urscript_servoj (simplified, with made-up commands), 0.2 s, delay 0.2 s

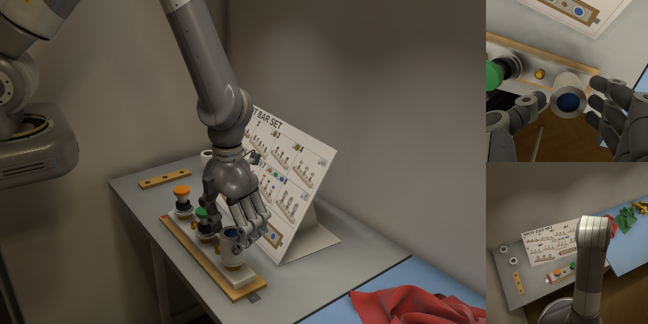R joints 15 36 -23 124 25 28 0, 413 -253 127, 0 -2 -100, 34 -94 2, 61, tips 0 -43 176, 30 41 178, 0 42 178, -30 41 178. Torso joints 868. Camera 76 -922 664, 43 78 -45, 87 -49 -2
servoj([0.2620, 0.6283, -0.3960, 2.1721, 0.4296, 0.4886, -0.0027])
rq_move(152)
set_thumb([0.000, -0.043, 0.176])
set_index([0.030, 0.041, 0.178])
set_middle([0.000, 0.042, 0.178])
set_ring([-0.030, 0.041, 0.178])
set_torso([0.868])

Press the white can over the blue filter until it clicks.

servoj([0.2448, 0.5837, -0.4338, 2.1600, 0.3647, 0.5735, -0.0072])
rq_move(177)
set_thumb([0.000, -0.033, 0.176])
set_index([0.030, 0.031, 0.178])
set_middle([0.000, 0.032, 0.178])
set_ring([-0.030, 0.031, 0.178])
